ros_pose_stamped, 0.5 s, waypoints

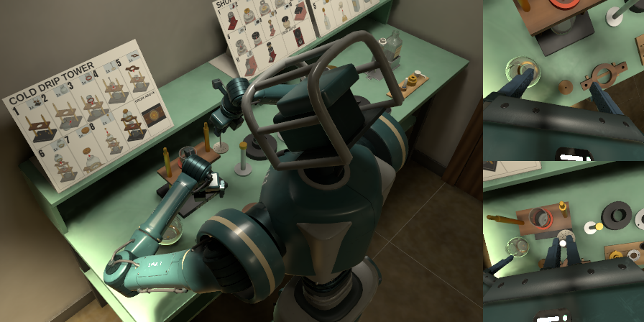R 480 -130 290, 39 2 -92, 5 -100 0, 13. L 403 24 183, 27 -22 -94, -62 -78 0, 109. Base. Camera -278 529 1244, 48 -48 -74, -70 -71 0
right_pose: {position: {x: 0.4795, y: -0.1302, z: 0.2902}, orientation: {x: -0.980, y: -0.024, z: -0.198, w: 0.003}}
right_gripper: {position: 0.0125}
left_pose: {position: {x: 0.4031, y: 0.0241, z: 0.1833}, orientation: {x: 0.930, y: -0.325, z: 0.163, w: 0.059}}
left_gripper: {position: 0.1095}
base: {forward: 0.0000, left: 0.0000, turn_left: 0.000}

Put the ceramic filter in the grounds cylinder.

right_pose: {position: {x: 0.5487, y: -0.0520, z: 0.2921}, orientation: {x: -0.979, y: 0.001, z: -0.202, w: 0.002}}
right_gripper: {position: 0.0083}
left_pose: {position: {x: 0.3315, y: -0.0716, z: 0.1076}, orientation: {x: 0.853, y: -0.491, z: 0.154, w: 0.092}}
